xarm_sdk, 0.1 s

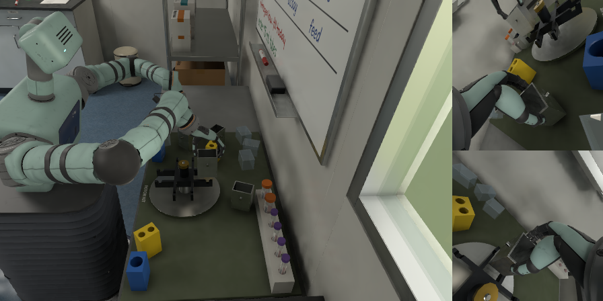R 562 -58 187, 0 0 -100, 100 2 0, 59, tips 13 4 104, 18 76 106, 3 76 105. L 485 212 98, 1 0 -100, -70 71 0, 63, tips 13 -2 104, 18 -77 105, 4 -79 106. Base. Camera 549 -839 801, 7 79 -61, 100 -6 4
right.set_servo_cartesian([562.2, -58.0, 187.5, 179.9, 0.1, 91.2])
right.set_gripper_position(618)
right.move_thumb(13.1, 4.5, 104.5)
right.move_index(17.7, 75.6, 105.6)
right.move_middle(3.0, 75.8, 105.2)
left.set_servo_cartesian([484.8, 211.9, 97.9, -179.8, 0.3, -135.4])
left.set_gripper_position(666)
left.move_thumb(12.9, -2.1, 104.4)
left.move_index(17.8, -76.5, 105.3)
left.move_middle(3.5, -79.1, 105.5)
base.move(0.0, 0.0, 0.0)

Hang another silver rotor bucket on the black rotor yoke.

right.set_servo_cartesian([562.5, -58.2, 181.4, 179.9, 0.1, 91.2])
right.set_gripper_position(461)
right.move_thumb(13.7, 25.0, 102.5)
right.move_index(17.4, 63.4, 105.3)
right.move_middle(3.2, 67.9, 104.3)
left.set_servo_cartesian([484.6, 211.6, 97.0, -179.8, 0.3, -135.4])
left.set_gripper_position(618)
left.move_thumb(13.0, -2.6, 104.4)
left.move_index(17.8, -74.6, 105.3)
left.move_middle(3.5, -74.1, 105.5)
base.move(0.1, 0.0, 0.0)
